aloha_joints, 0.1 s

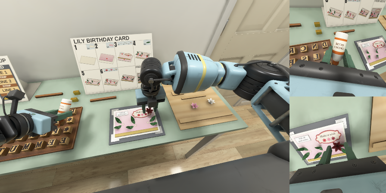R joints 111 27 -88 104 -96 91 -103, 472 -86 62, -1 -1 -100, 0 -100 1, 40. L joints 95 78 -79 136 46 -47 47, 487 261 109, 67 -33 -66, -43 -90 1, 33. Torso joints 386. Base. Head -10 49. Camera 199 -14 479, 64 -12 -76, -18 -98 0
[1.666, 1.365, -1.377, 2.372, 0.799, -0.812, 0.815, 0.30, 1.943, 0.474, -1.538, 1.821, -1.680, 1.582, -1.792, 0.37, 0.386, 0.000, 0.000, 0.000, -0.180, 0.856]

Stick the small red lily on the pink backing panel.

[1.667, 1.366, -1.376, 2.373, 0.799, -0.811, 0.815, 0.21, 1.937, 0.315, -1.539, 1.749, -1.691, 1.588, -1.709, 0.34, 0.386, 0.000, 0.000, 0.000, -0.178, 0.857]
